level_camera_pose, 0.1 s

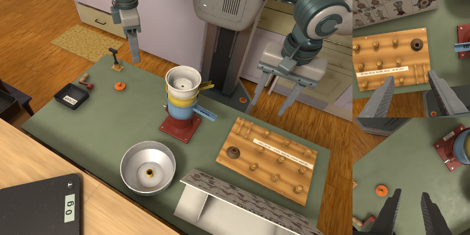R -129 477 594, 0 100 0, 27 0 -96, 37. L 260 469 380, 0 100 0, -87 0 49, 63. Base. Camera 716, 1 82 58, 100 -2 0
R468619398500600500527500404037 L565617345500600500413500549063 B500500500

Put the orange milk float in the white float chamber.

R456630407500600500527500404027
